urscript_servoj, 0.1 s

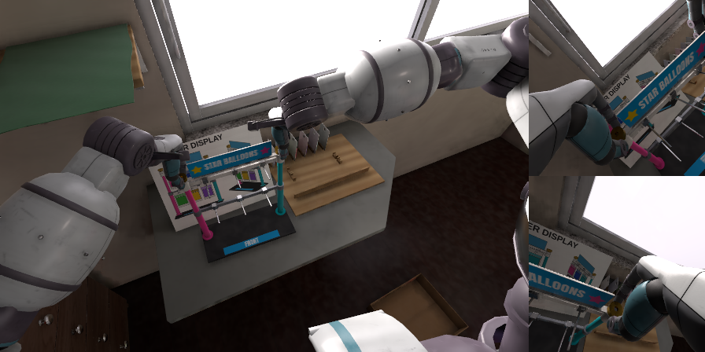R joints 133 16 -94 110 67 -91 99, 654 149 339, 0 0 -100, 100 -8 0, 12, tips 20 35 153, 24 80 154, 9 55 79. L joints 101 87 -60 122 79 -69 29, 617 431 341, 0 0 -100, -99 13 0, 12, tips 24 -35 153, 24 -78 154, 9 -56 79. Torso joints 428. Base. Camera 132 279 865, 63 -9 -77, -21 -98 -5
servoj([2.3155, 0.2711, -1.6327, 1.9223, 1.1663, -1.5935, 1.7316]) # right
rq_move(230) # right
set_thumb([0.020, 0.035, 0.153]) # right
set_index([0.024, 0.080, 0.154]) # right
set_middle([0.009, 0.055, 0.079]) # right
servoj([1.7695, 1.5189, -1.0525, 2.1280, 1.3751, -1.2021, 0.5138]) # left
rq_move(229) # left
set_thumb([0.024, -0.035, 0.153]) # left
set_index([0.024, -0.078, 0.154]) # left
set_middle([0.009, -0.056, 0.079]) # left
set_torso([0.428])
set_base([0.000, 0.000, 0.0000])

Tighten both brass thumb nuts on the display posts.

servoj([2.3074, 0.2966, -1.6281, 1.9330, 1.1558, -1.5290, 1.6276]) # right
rq_move(232) # right
set_thumb([0.020, 0.036, 0.153]) # right
set_index([0.024, 0.079, 0.154]) # right
set_middle([0.009, 0.055, 0.080]) # right
servoj([1.7685, 1.5099, -1.0519, 2.1504, 1.3026, -1.2482, 0.6511]) # left
rq_move(228) # left
set_thumb([0.024, -0.034, 0.153]) # left
set_index([0.024, -0.079, 0.154]) # left
set_base([0.000, 0.000, -0.0001])
